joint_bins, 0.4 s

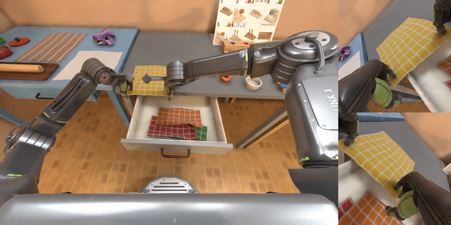R joints 100 16 -113 96 -120 61 -93, 530 3 855, -2 0 -100, 99 11 -2, 29, tips 15 17 125, 15 77 126, 6 43 74, -10 40 66, -21 39 60. L joints 47 40 -40 104 43 -82 31, 541 203 856, -2 -1 -100, -98 19 2, 28, tips 15 -16 124, 16 -74 125, 6 -44 74, -10 -41 66, -21 -39 60. Torso joints 350. Base. Head 0 54. Camera 96 1 1308, 58 0 -82, 0 -100 0

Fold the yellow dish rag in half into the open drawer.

125 127 117 155 63 147 178 77 128 128 128 128 128 128 128 128 128 128 128 128 128 128 128 100 140 132 155 88 165 144 78 128 128 128 127 127 128 128 128 128 128 128 128 128 128 128 128 128 128 128 128 128
